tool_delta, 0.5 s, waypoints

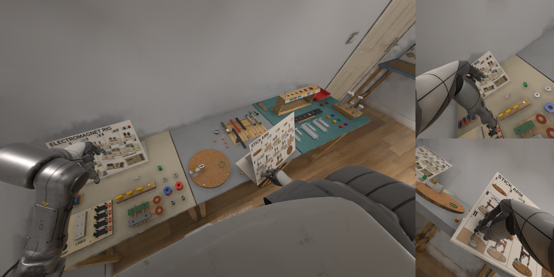R 345 791 336, -39 77 51, -46 -64 61, 0, tips 20 58 129, 30 56 136, 5 41 127, -11 47 60. L -396 458 236, 0 100 0, 41 0 -91, 104, tips 9 10 133, 25 -112 135, 6 -113 135, -11 -113 131. Base. Head -24 52. Camera 851, 0 79 61, 100 0 0

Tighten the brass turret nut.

R501524520500494508500t501516490i491483492m500499499r500500500 L500500500500500500500 B500500500
